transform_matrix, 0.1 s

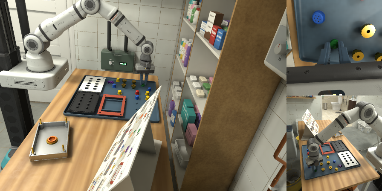R 694 -22 27, 0 0 -100, -97 -25 0, 17. Base. Camera 643 -1196 614, 4 86 -50, 99 1 10
matrix: 0.251 -0.968 -0.002 0.694 -0.968 -0.251 0.001 -0.022 -0.001 0.002 -1.000 0.027; gripper: 0.017
base: 0.000 0.000 0.000

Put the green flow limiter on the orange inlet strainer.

matrix: 0.251 -0.968 -0.001 0.694 -0.968 -0.251 0.001 -0.022 -0.001 0.001 -1.000 0.027; gripper: 0.000
